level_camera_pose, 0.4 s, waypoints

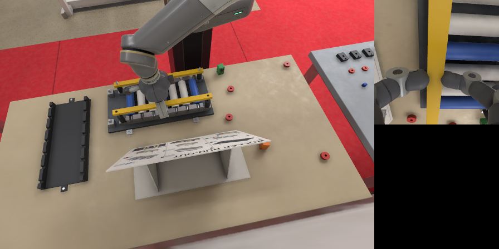R -108 643 405, 10 99 7, -19 -5 98, 13, tips 0 -21 157, 30 95 176, 0 15 159, -30 95 176. Base. Camera 1594, -3 90 44, 100 3 0
R473661351510599507481495598013t500500500i500500500m500500500r500500500 B500500500

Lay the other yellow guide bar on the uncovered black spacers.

R473661352510599507482495598000t500513494m500478487
